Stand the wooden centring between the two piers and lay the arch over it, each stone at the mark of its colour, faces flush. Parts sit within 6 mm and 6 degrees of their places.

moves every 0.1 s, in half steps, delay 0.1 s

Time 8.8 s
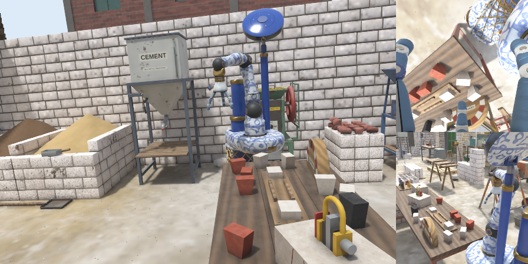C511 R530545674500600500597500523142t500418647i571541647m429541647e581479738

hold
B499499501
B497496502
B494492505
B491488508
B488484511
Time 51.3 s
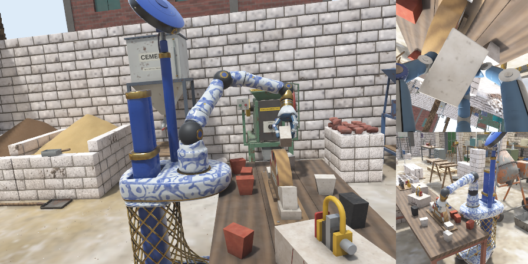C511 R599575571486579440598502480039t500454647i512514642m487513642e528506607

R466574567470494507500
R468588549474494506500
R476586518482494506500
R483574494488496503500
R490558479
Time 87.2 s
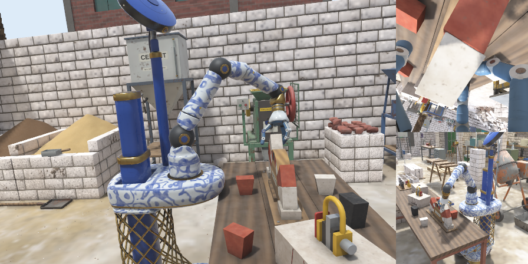C511 R588580561492590458599502487072t500419642i521514637m478514637e523492559

Rt500512502i509504505m492503505
Rt500506501i504501504m497500504
Ri502500504m498500504
Ri502500503m498501503
Rt500501500m498501503
R500496502
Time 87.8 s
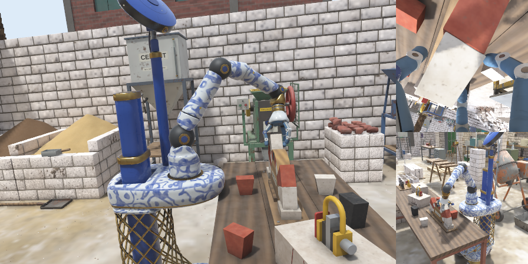C511 R588581561492590458599502487083t500438647i537522645m463521645e523492559

R503474514i500500501
R506450526500498500500
R511426531500492500500
R517414531502484500500
R520412518504474500500
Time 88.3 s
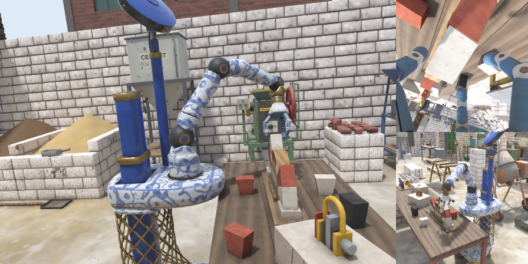C511 R590569566494591458600502491083t500438647i538522647m463522647e522492560

R524420502504466500500
R530438475504462500500
R538454454504462500500
R543470444504462500500
R547482439504460500500
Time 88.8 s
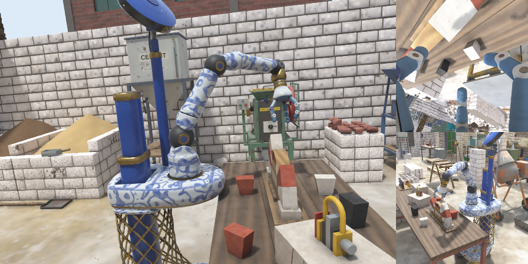C511 R597553563506592461598502519083t500438647i538522647m463522647e518489556

R546494437506460501500
R546504437506462501500
R545518440504462502500
R541534444504462500500
R536550453504462500500
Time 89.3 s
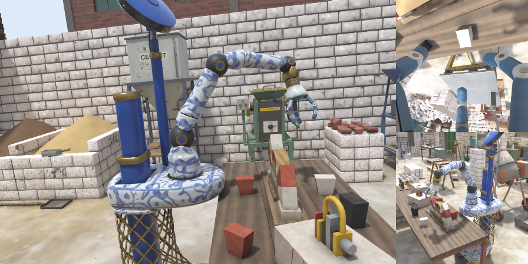C511 R610553546518594471583502555083t500438647i538522647m463522647e519489548

R527560463504462502500
R522568472504460504500
R518572476504460502500
R514574481504462502500
R511576485504464504500
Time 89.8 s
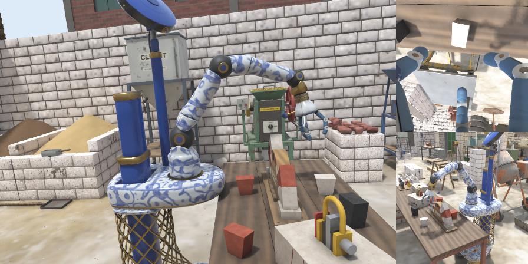C511 R617570538524595481559501581083t500438647i538522647m463522647e523491541

R511578485504462504500
R513580485502462504500
R513580489502468502500
R513580491502476502500
R511568493
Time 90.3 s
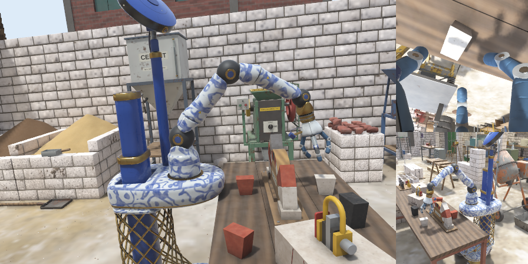C511 R620591535525596492531500595083t500438647i538522647m463522647e530497533

R510552495500496500500
R506528499
R502510500
hold
hold
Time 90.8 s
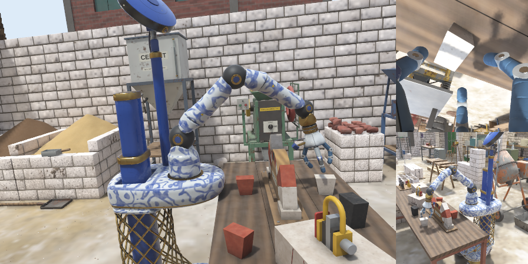C511 R622601534525597493527500596083t500438647i538522647m463522647e535502531

R504522498
R508548495502500498500
R512564495
R510562497
R510554499
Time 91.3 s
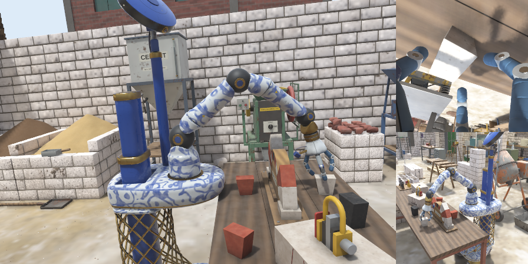C511 R624611533526596493527499596083t500438647i538522647m463522647e538506531

R508544499
R504524498
R500508498
hold
hold
